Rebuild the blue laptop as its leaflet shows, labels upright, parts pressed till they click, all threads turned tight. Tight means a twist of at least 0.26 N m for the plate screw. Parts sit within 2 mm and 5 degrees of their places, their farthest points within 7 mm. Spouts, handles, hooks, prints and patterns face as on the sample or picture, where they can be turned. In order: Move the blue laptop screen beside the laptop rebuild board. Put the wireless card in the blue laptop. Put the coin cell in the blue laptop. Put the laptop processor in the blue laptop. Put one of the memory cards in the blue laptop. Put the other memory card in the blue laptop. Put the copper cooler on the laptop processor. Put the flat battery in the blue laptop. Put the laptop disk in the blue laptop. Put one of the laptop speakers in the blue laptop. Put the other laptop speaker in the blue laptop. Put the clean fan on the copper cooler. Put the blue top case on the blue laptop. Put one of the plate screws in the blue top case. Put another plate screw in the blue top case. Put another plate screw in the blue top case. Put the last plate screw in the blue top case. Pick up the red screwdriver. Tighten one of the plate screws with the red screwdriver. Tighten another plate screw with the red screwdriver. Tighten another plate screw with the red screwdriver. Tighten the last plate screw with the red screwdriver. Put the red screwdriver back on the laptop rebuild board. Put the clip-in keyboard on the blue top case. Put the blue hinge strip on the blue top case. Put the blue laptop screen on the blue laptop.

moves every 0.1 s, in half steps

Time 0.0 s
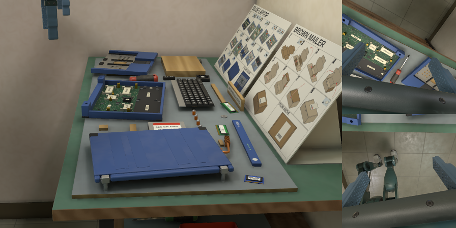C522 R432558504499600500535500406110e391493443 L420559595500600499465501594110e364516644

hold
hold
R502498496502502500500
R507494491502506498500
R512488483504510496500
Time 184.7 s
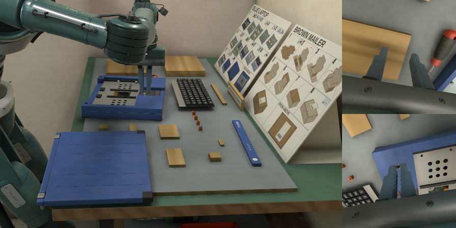C522 R482608550501600500400501501008e479553474 L476603659501600499512499401039e408530684

R411532522e505516525
R446542514e502518518
R481544506500500500500
R498532500
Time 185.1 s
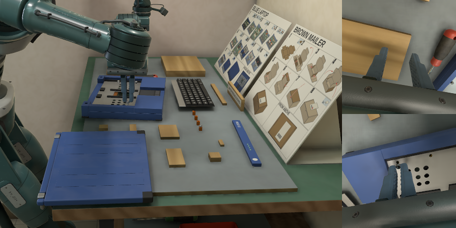C522 R472616552500600499400500501008e480557478 L476603659501600499512499401039e408530684

hold
hold
hold
R502502500
R502504500502500502500
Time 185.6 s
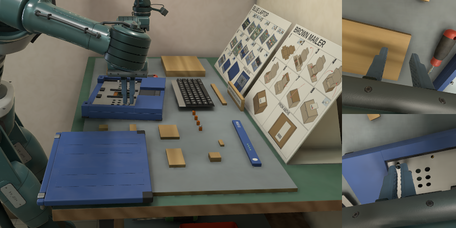C522 R472617552500600500400500501008e480558478 L476603659501600499512499401039e408530684

R502506500
R502506500
R500506500
R500506500
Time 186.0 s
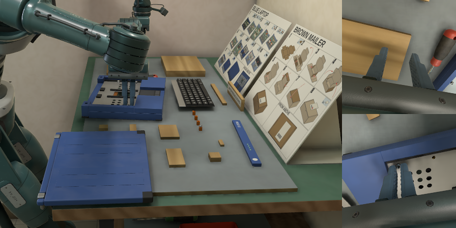C522 R472618552499600500400499501008e479558477 L476603659501600499512499401039e408530684

R500506500
R500504500
R500504500
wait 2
R500502500500500500510
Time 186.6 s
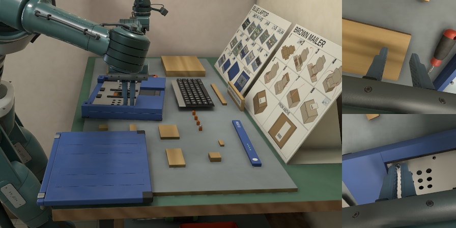C522 R472619553499600500400499501008e479559477 L476603659501600499512499401039e408530684

R500500500500500500507
hold
R500494502 L500500500
R502476500
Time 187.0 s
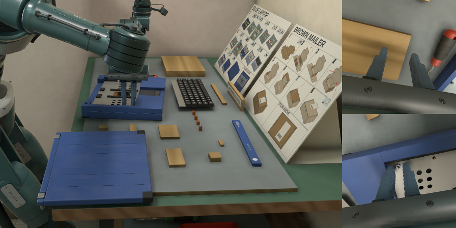C522 R472618553499600500400499501015e479559478 L476603659501600499512499401039e408530684

R506456497500500500504
R534452486
R566460471
R589476462
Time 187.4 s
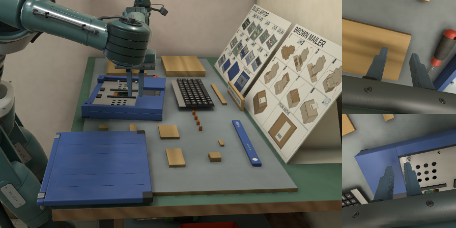C522 R480609550499600500400499501019e479553474 L476604659501600499512499401039e408530684

R595492458
R597500457
R599500457
R599500457
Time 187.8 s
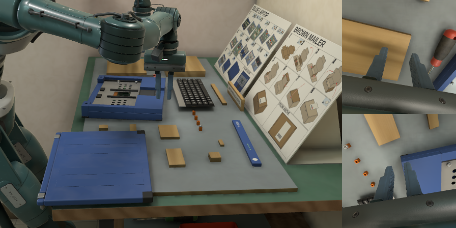C522 R501609541499600500400499501019e477551469 L476604659501600499512499401039e408530684

R597502459
R595506458
R585514463
R553528478
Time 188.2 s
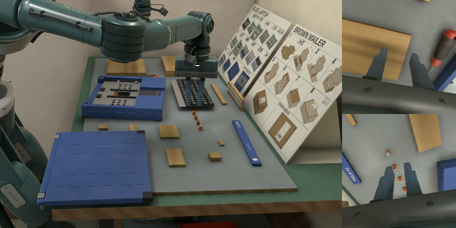C522 R521610532499600500400499501019e478551471 L476604659501600499512499401039e408530684

R521538490
R506528499
hold
hold
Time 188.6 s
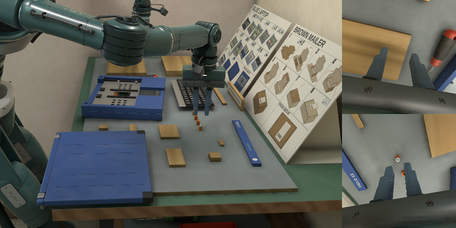C522 R524615531499600500400499501019e478553472 L476604659501600499512499401039e408530684

R498500500
R498502500
R500512500
R502524500
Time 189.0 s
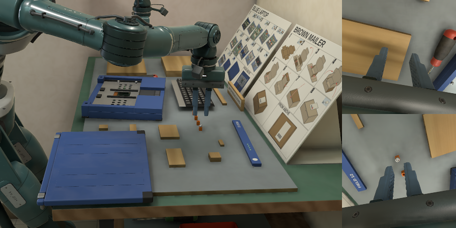C522 R524616531499600500400499501019e478553472 L476604659501600499512499401039e408530684

R502530500
R500532500498500500500
R500526500
R500516500
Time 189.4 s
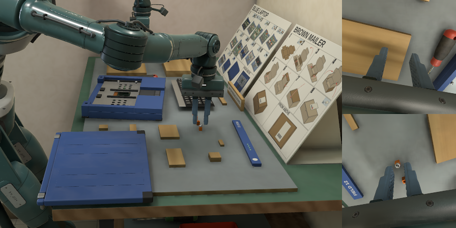C522 R524623531499600499400499501019e478556473 L476604659501600499512499401039e408530684

R500508500
hold
hold
R500500500500500500481
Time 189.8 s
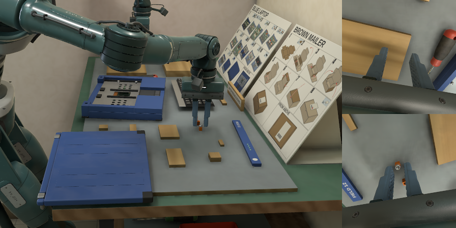C522 R524624531500600499400500501019e478556473 L476604659501600499512499401039e408530684

hold
hold
hold
hold
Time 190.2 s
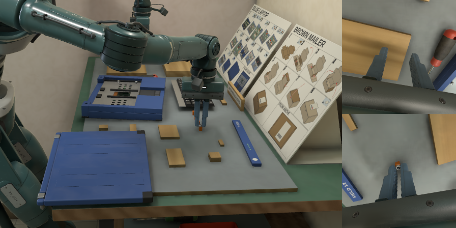C522 R524624531500600499400500501008e478556473 L476604659501600499512499401039e408530684

hold
R500476500
R498452502
R483432506
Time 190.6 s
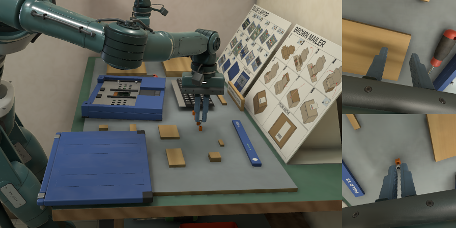C522 R524619531500600500400500501008e478554472 L476604659501600499512499401039e408530684

R462428512
R435448521
R412478528e494488483
R402494533
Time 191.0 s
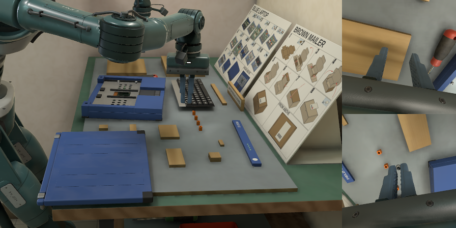C522 R511608535500600499400500501008e477550468 L476604659501600499512499401039e408530684

R402498533
R397502535
R397502535
R399502535
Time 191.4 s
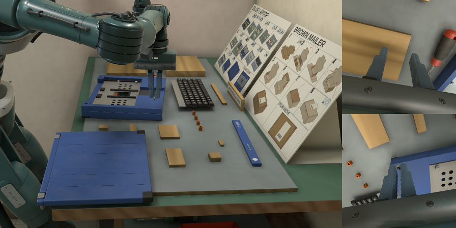C522 R489608542500600499400500501008e477551468 L476604659501600499512499401039e408530684

R402502533
R400500533
R402502533
R410518530
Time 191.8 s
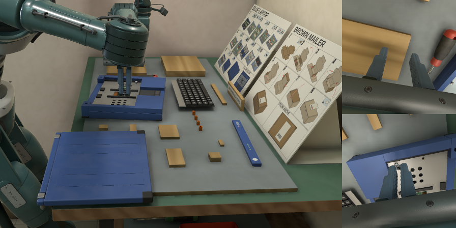C522 R468608549500600499400500501008e479554475 L476604659501600499512499401039e408530684

R425534526
R456544515
R485542504
R500526500500500500500
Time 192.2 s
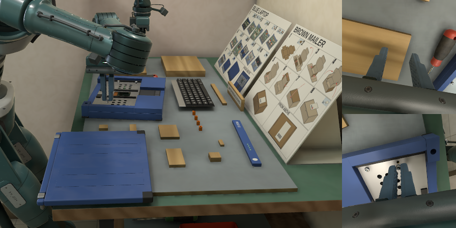C522 R457616553499600499400499502008e480561481 L476604659501600499512499401039e408530684

R500510500
hold
hold
R502502498498500500500
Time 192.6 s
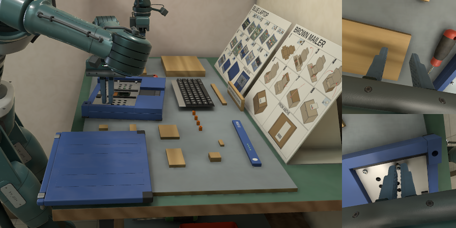C522 R457617553500600499400500501008e480561481 L476604659501600499512499401039e408530684

R504504498
R504506500
R502506500
R500506500
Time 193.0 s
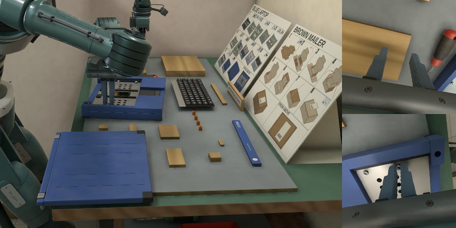C522 R458618553500600498400500501008e480561481 L476604659501600499512499401039e408530684

R498506500
R498508500e502496502
R498510500500500500500
hold
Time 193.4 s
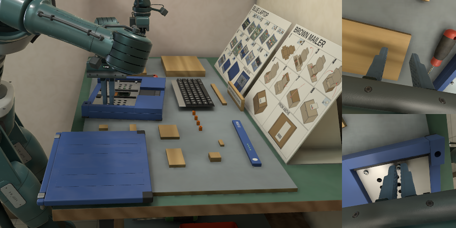C522 R458618553500600498400500502008e480560482 L476604659501600499512499401039e408530684

hold
R498508500
R496504502
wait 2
R500500502
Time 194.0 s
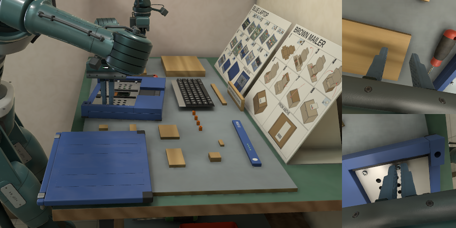C522 R457619553499600499400499502008e480561482 L476604659501600499512499401039e408530684

R502498500
R502498498
R500500498
R498500500
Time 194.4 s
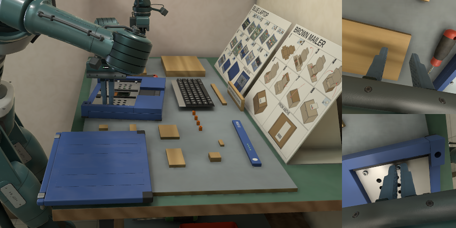C522 R457618553500600498400500501007e480561482 L476603659501600499512499401039e408530684

hold
hold
R500500500
R502504500
R502508500
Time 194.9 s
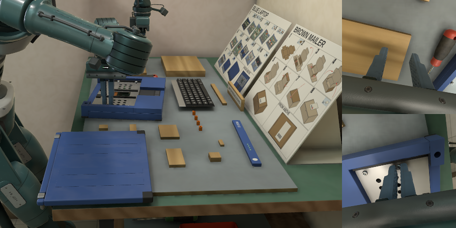C522 R457619553500600498400500501007e480561482 L476604659501600499512499401039e408530684

R502506498
hold
hold
R502502498500500500510 L496504479
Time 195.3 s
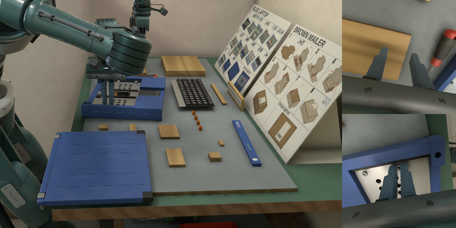C522 R457619553500600498400500501007e480561482 L476604659501600499512499401039e408530684

R502500498500500500508 L491506455
L486508430
R500496500 L484510414
R500478500 L480512407e538494480
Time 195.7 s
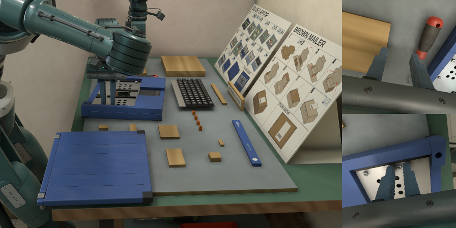C522 R457618552500600498400500501015e480561481 L473606643501600500512499401039e412530683

R500456502500500500535 L482512411e539490478
R502432504508500499500 L484508430
R501416506518500498500 L489506453
R503406508528500499500 L495502475
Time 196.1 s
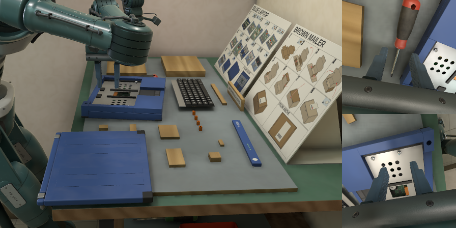C522 R458603553501600508400501502042e481555479 L471607629501600500512499401039e418529679

R509404513534500500500
R520404520536500500500 L500500498
R529408527538500500500
R540414535538500500500
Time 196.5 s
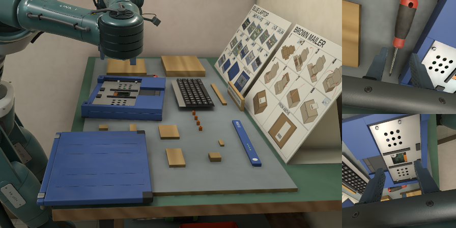C522 R463583558501594534400500502050e478549469 L470607629501600499512499401039e419529679

R550418540538500500500
R554426542534500500500
R554436540530500499500
R543450531522500498500
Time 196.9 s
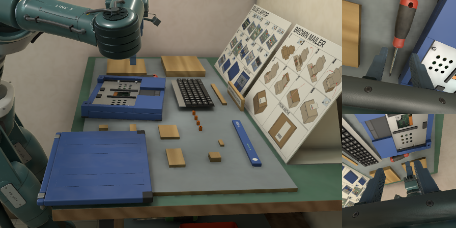C522 R474568567501583555400499502050e476547466 L470607629501600499512499401039e419529679

R530464521512500499500e504490502
R515480512506500499500
R506494505
hold
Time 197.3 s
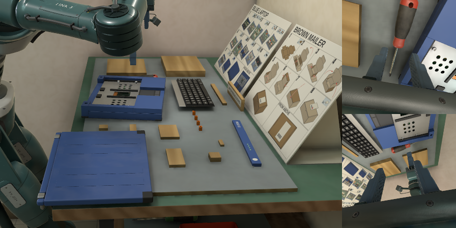C522 R477564569501581559400500502050e477546466 L470607629501600499512499401039e419529679

hold
L500512500
L502526500
L502538500
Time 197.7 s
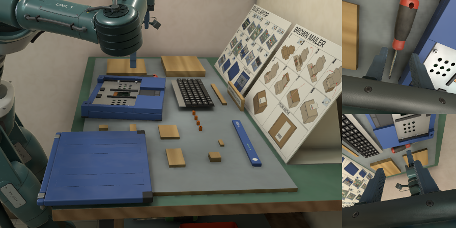C522 R477564569501581559400500502050e477546466 L471611629501600499512499401039e420530678

L502542500502500502500
L502544500
L502542500
L500538500
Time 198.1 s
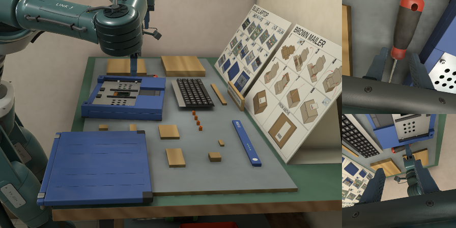C522 R477564569501581559400500502050e477546466 L471620629500600500512500401039e422534677

L500532500
L500524500
L500518500
L500510500
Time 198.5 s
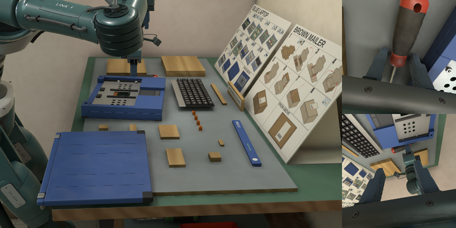C522 R477564569501581559400500502050e477546466 L471625629500600500512500401039e424537676

hold
hold
L500500500500500500474
hold
hold
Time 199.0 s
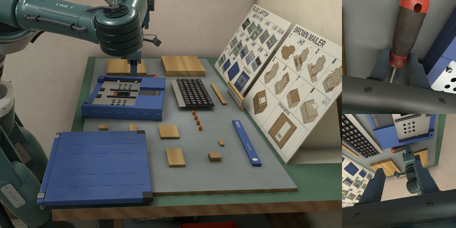C522 R477564569501581559400500502050e477546466 L471625629500600500512500401032e424537676

hold
hold
hold
L500478500
L500452500498502500500
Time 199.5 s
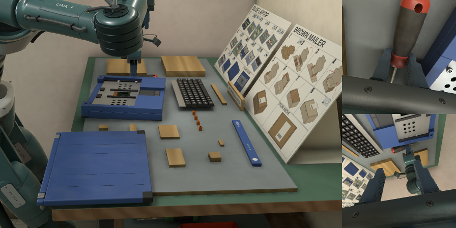C522 R477564569501581559400500502050e477546466 L471624629500600500512500401027e423537677

L502428498494514499500e481464510
L501418494486528498500
L501420488478540498500
L500428482474550495500
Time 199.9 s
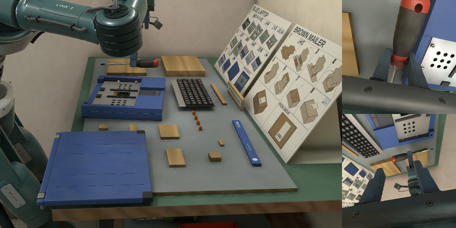C522 R477564569501581559400500502050e477546466 L471608627501600490493490401027e417531680

L503442470473556493500
L506452460471556489500
L508464451469554487500
L508472447470554483500
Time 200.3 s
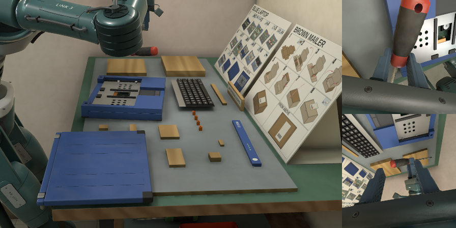C522 R477564569501581559400500502050e477546466 L472598621500596472458475413027e414532682

L508480445470554481500
L508484443470552479500e511518495
L509488441471550475500e511516495
L508486443471548471500e511522495
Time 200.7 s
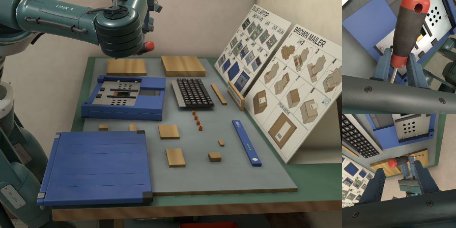C522 R477564569501581559400500502050e477547466 L474593607500587450421469447027e416536681

L509484441471548469500
L509486439470546466500
L511486435470544464500
L512484433472540465500
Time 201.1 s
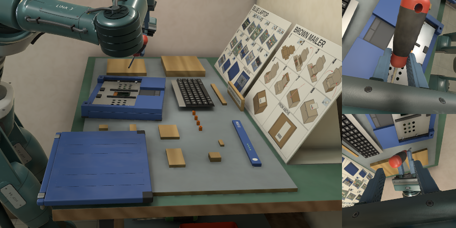C522 R477564569501581559400500502050e477546466 L477590594500574433403484482027e420543679

L509484439477532469500
L507488453483522476500
L503492474489512487500
L501498492
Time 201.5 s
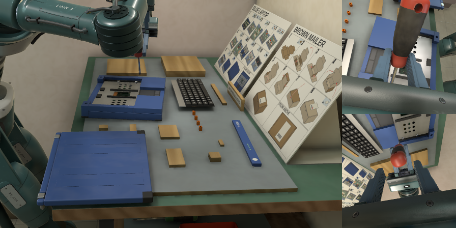C522 R477564569501581559400500502050e477546466 L478588584500565424400501501027e423548676

hold
hold
R499514508500500500497
R500528520
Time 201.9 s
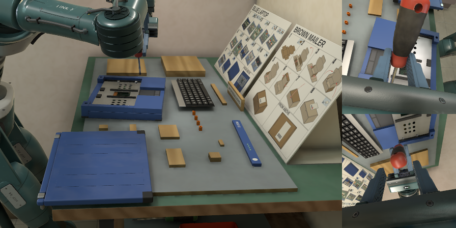C522 R477566570501581559400500502047e477547467 L478588584500565424400501501027e424548676

R501542530500502500500
R502548532
R500548532
R501542528502500500500
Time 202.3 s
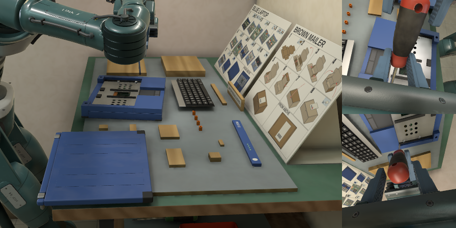C522 R477576577501581559400500502047e479552472 L478588584500565424400500501027e424548676

R502534522
R502524516 L500498500
R499512510
hold
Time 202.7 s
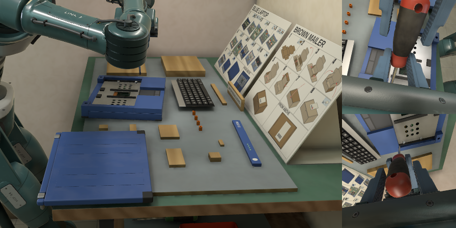C522 R477580580501581559400500503047e479555475 L478588584500565424400500501027e424548676

hold
R500500498500500500471
hold
hold
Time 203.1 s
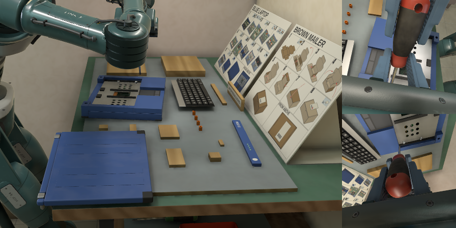C522 R477580580501581559400500503033e479555475 L478588584499565424400500501027e424548676

hold
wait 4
L500500500500500500517
hold
hold
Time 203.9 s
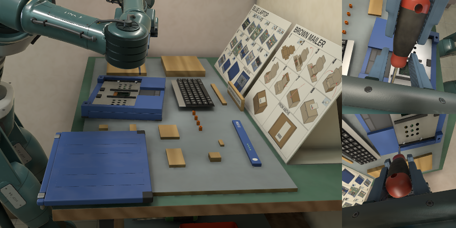C522 R477580580501581559400500503033e479555475 L478588584500565424400501501039e424548676

hold
hold
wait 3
L499492508
L499480524
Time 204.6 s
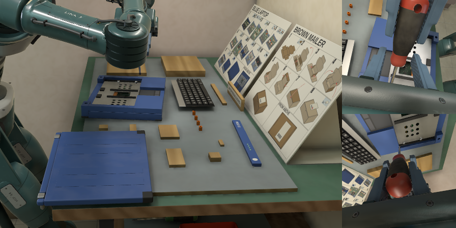C522 R477580580501581559400500503033e479555475 L478587585499565424400500501044e423548676

L487472541500498500463
L464474550500494500500
L439486543498488498500
L420504529498480498500
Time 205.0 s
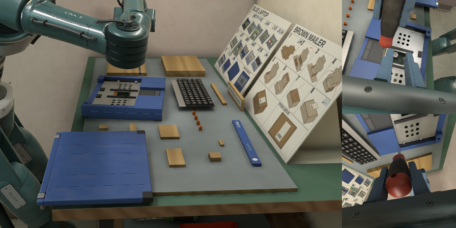C522 R477580580501581559400500502033e479555475 L469582594506564424400502494015e412546683

R496492516493484489500 L411522518498474500500
R491480541479454471500 L410528512496470500500
R487474561468430458500 L416536511494470499500
R486474567465416456500 L424550512492470499500
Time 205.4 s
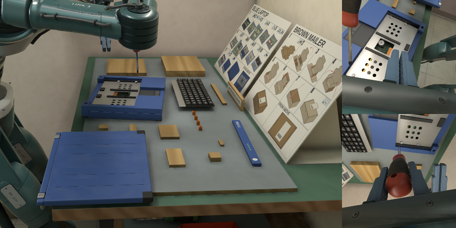C522 R475576589500589545409519464033e484548489 L451590597523562425404502472003e388546690

R485480563464410460500 L443566508490474499500
R483488559464408466500 L468582502490478499500
R484498555465406472500 L488590503494484499500
R484508549466404480500 L496592502e521524496
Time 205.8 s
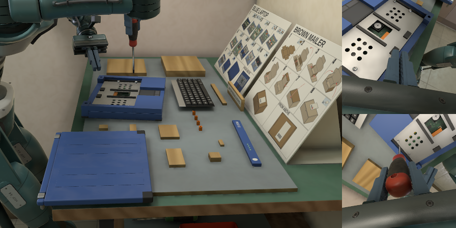C522 R471575601500598520459518411033e485537515 L444607598534557426409501459003e377549690

R483514542467406486500 L500580500
R484518536471412493500 L500560500
R487516527478434496500 L500540502
R494508513490468499500 L502522500
